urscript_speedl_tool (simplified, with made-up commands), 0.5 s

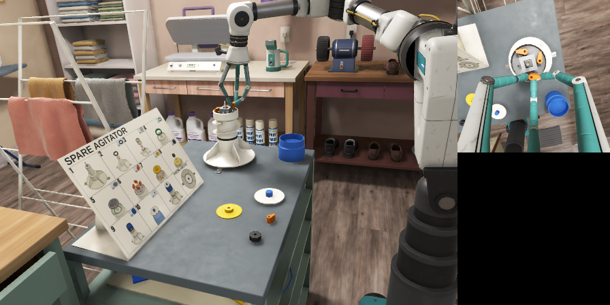R 0 359 1243, -11 99 9, 90 6 44, 15, tips 0 -18 199, 19 11 199, -1 1 198. Base. Camera 586, -3 41 91, 100 7 0

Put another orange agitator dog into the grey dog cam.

speedl(in_tool([-0.004, 0.001, 0.020, 0.00, 0.00, 0.00]), a=5)
rq_move(255)
set_thumb([0.000, 0.000, 0.000])
set_index([0.000, 0.000, 0.000])
set_middle([0.002, 0.001, -0.002])
set_base([0.000, 0.000, 0.000])
